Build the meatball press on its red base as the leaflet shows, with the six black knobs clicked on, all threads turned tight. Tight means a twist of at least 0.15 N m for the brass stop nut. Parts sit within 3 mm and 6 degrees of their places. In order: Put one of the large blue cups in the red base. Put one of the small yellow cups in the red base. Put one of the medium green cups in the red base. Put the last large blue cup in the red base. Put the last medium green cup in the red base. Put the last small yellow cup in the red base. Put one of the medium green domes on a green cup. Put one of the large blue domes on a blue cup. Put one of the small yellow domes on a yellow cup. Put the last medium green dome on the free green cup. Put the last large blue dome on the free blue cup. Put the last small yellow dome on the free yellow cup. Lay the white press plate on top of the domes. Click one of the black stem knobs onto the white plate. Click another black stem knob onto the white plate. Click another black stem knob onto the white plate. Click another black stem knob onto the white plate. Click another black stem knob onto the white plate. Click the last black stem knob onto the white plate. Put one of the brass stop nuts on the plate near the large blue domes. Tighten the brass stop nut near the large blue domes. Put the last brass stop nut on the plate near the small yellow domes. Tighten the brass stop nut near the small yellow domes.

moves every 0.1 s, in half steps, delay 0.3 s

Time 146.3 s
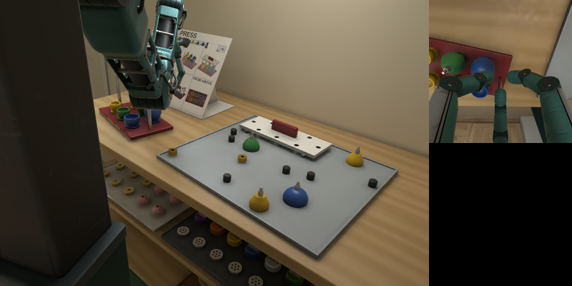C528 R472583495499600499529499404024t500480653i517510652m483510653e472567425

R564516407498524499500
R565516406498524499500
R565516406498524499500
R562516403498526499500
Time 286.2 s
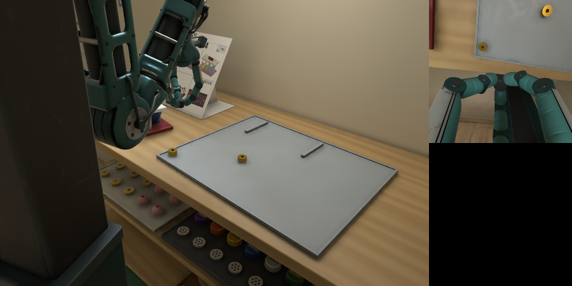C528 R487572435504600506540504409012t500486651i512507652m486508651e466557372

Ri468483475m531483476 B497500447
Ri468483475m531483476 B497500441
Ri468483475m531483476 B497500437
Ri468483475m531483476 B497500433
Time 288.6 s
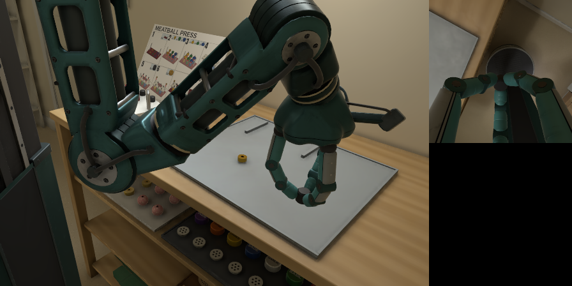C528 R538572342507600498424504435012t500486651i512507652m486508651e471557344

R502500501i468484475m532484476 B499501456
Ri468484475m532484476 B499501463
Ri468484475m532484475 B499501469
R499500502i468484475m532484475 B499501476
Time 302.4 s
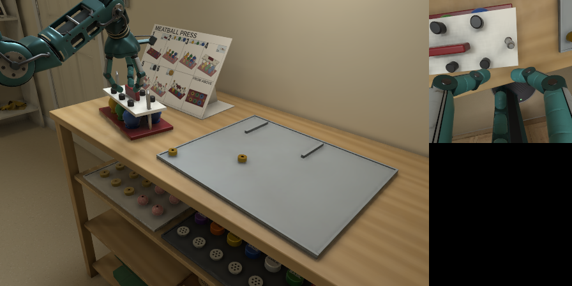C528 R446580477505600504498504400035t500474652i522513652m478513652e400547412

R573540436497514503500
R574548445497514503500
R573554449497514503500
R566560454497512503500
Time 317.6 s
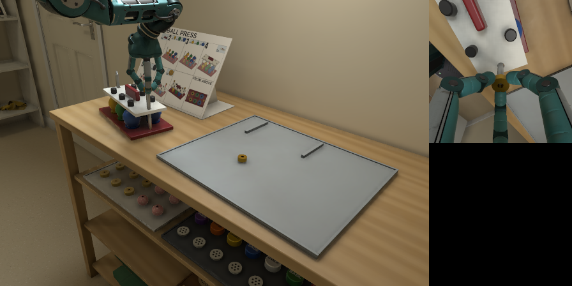C528 R456581485500600500597500474020t500482652i516509652m484509652e425515436

R501498498500608500500t500509496m514492493
R498498499501612498500t500511495i486492493m515491492
R498498499501612498500t500512494i485491491m517490490
R498498499500612500500t500513494i484491491m518490490
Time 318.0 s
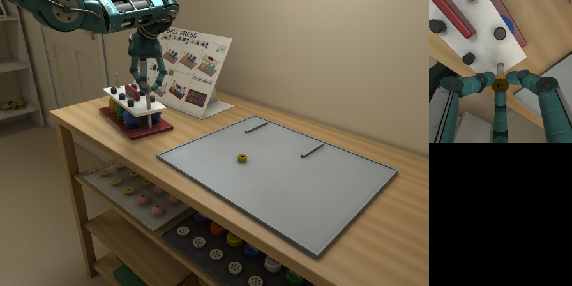C528 R456581485500600499575500434020t500482652i516509652m484509652e420528428

R498498499500610500500
R497498500500606500500t500509496i488493494m513492493
R497498500501572498500t500503499i496498498m505497498
R499498502500526497500t500499500i501500500m499500500
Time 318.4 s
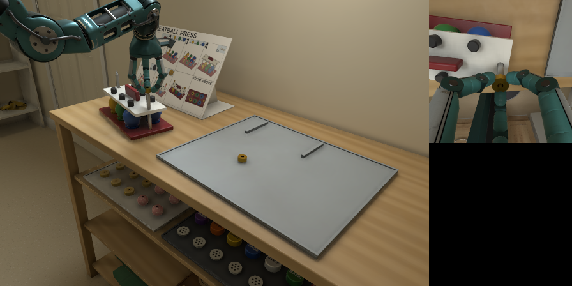C528 R456581485499600500503500400019t500483652i515509652m484509652e410538422

R499500502498464499500t500498500
R500500500497414500500t500498500i501501500m499501500
R501500498499390502500t500498500i501501500m498501500
R500500500502386501500t500498500m497501500
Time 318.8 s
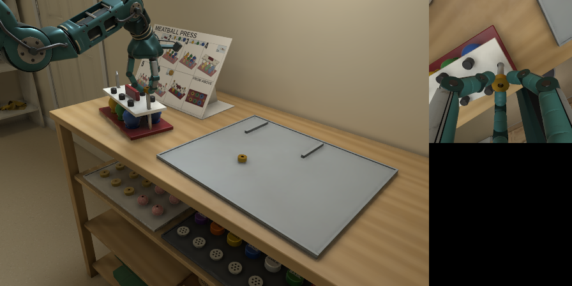C528 R456581485500600500465500406022t500481652i517510652m483510653e407540422

R500500500502384501500
R501500498500384500500i501501500
R500498500499384502500t500499500
R499498502500392503500t500502500i497498500m503498500
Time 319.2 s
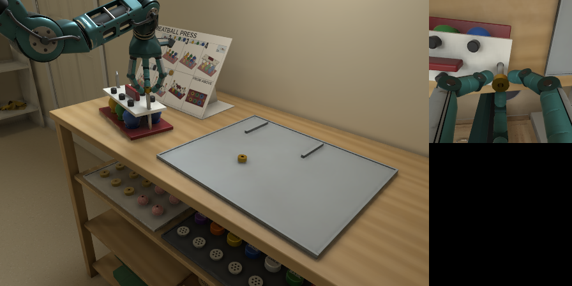C528 R456581485501600500541500409027t500478652i518511653m481511653e416532426

R499498502500426503500t500505500i496497500m505497500
R498498499500466500500i495497500
R498500499500494500500t500505500m501499500
R500500497500514500500t500504498i494496497m507496496
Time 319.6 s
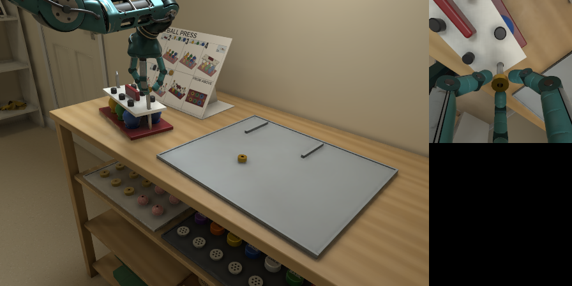C528 R456581485500600500594500466025t500479652i518510653m481511653e425516435

R501500498500552500500t500509495i487493492m514492492
R501502498500590500500t500510494i485491491m516491491
R500500497500610500500t500512494i484491490m517490490
R500498497500612500500t500512494i484491490m518490490
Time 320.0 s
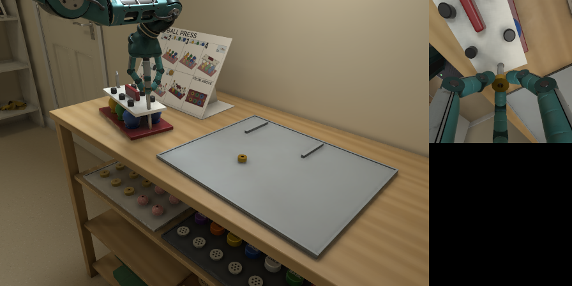C528 R456581486500600500594500465020t500482653i516509653m483510653e424520433

R498498499500612500500
R498498499501612498500
R498498499501612498500
R497498500501606498500t500509496i487493493m514492493
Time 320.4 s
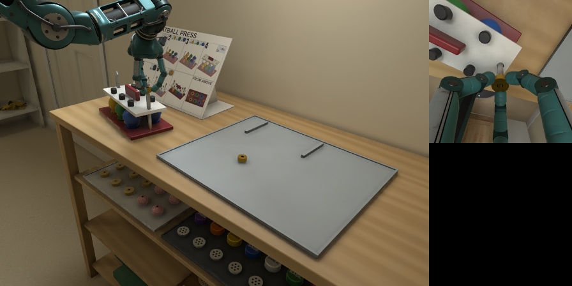C528 R456581485500600499543500410019t500483652i514508652m484509652e415534425

R497498500501572498500t500503499i496498498m505497498
R497498500500526497500t500499500i501500500m499500500
R497500500498464499500t500499500m499501500
R497500500498414499500t500498500i501501500m499501500
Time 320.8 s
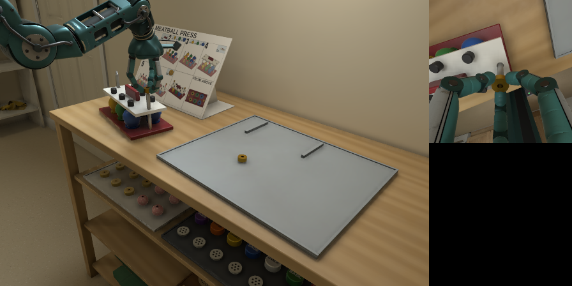C528 R456581485499600500468500405019t500483652i515509652m483510652e407540422

R500500500500390500500m498501500
R502500501500384500500t500498499i501501499m498501500
R502498501500386500500t500499500
R502498501502386501500
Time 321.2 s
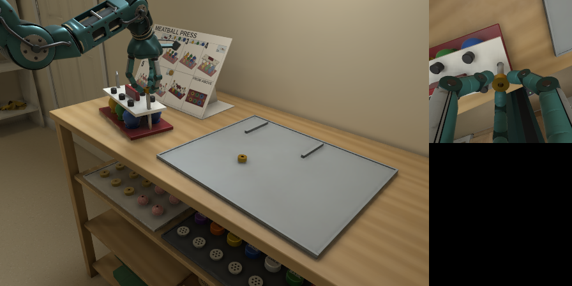C528 R456581485500600500501500400024t500480652i517510653m482510653e411537423

R502498501500386503500i502501500
R502498501499392502500t500501501i499500501m503499500
R500498500500426500500t500504500i497499501m504497500
R498498499502464501500t500505500
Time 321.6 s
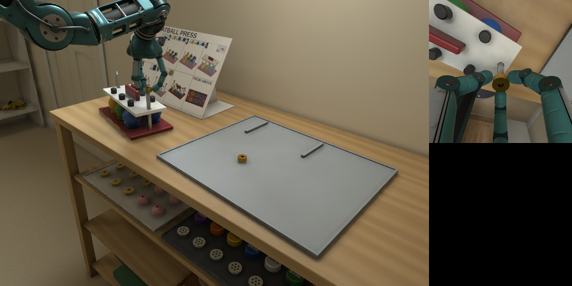C528 R456581485500600500575500434027t500479652i518510652m480511653e422524431

R498500499500488500500t500503500i496497500m501500500
Rt500503498i496498498m505497497
Rt500508496i490494495m512493494
Rt500510495i488493493m514492493
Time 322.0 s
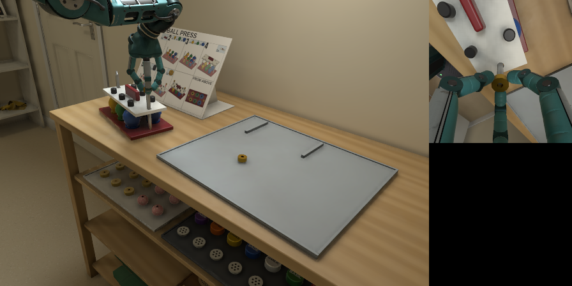C528 R456581485500600500597500474022t500481653i517510653m482510653e425515436

R501500498500502500500i489494494
R500498497500506500500
R500498497500518500500
R501500498500552500500
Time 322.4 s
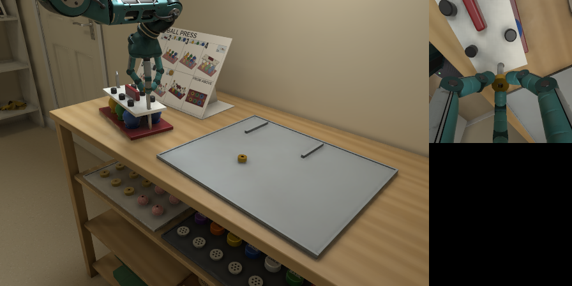C528 R456581486500600500597500474020t500482652i515509652m483510652e425515436

R501500498500588500500t500510495i488493493m514491492
R500500497500608500500t500510496i489494494m514492493
R500500497501612498500t500511495i488493493m515491492
R498500499501614498500t500512494i486492492m517490490
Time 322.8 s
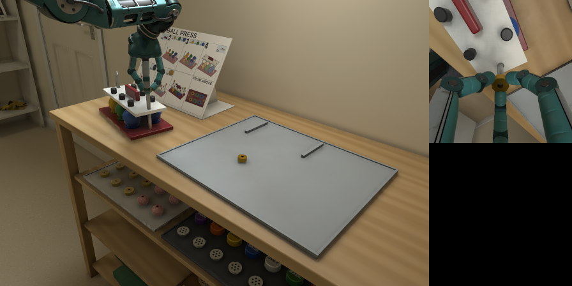C528 R456581486500600499587500450019t500482652i515509652m483510652e422524431

R498500499500614500500t500513494i485492492m518489490
R498500499500612500500i485492491m518489490
R498498499501604498500t500510496i488494494m513492493
R497498500501572498500t500503499i496498498m505497498
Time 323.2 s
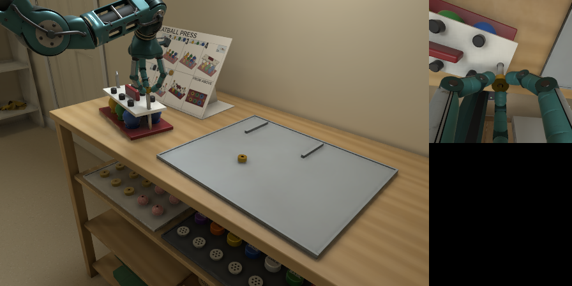C528 R456581485500600499523500403019t500482652i515509652m484509652e412536423

R497498500500528497500t500499500i501500500m499500500
R497500500498466499500i501501500m499501500
R497500500498414499500t500498500i501501500m499501500
R500500500500390500500t500498499i501501499m498501499
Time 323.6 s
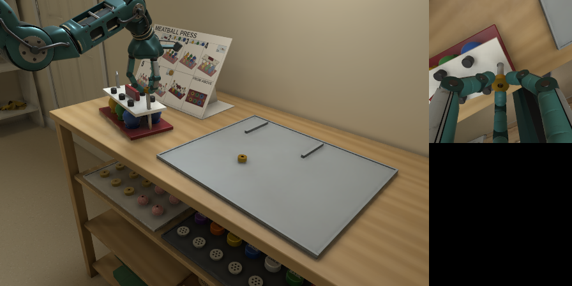C528 R456581485499600501463500407020t500482652i516509652m483510652e406540422

R503500500500386500500
R503500500502384501500i501500499m498501500
R502500501502384501500
R502498501502386501500i501501501
